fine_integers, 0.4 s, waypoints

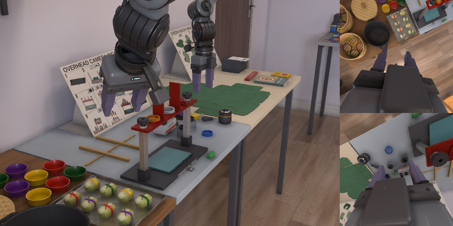R 294 -370 993, -1 0 -100, 50 87 -1, 68. L 376 422 1194, 33 -46 -83, -81 -58 0, 50. Base. Camera 147 1190 1480, 16 -92 -35, -98 -17 0
29351,-37012,99335,-8097,-30274,79,6800,37573,42196,119401,24632,-12678,7582,4972,0,0,0

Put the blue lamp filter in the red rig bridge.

27683,-40870,84075,-9231,-29997,59,6800,37534,42213,119409,24624,-12675,7581,4972,-5,17,-2
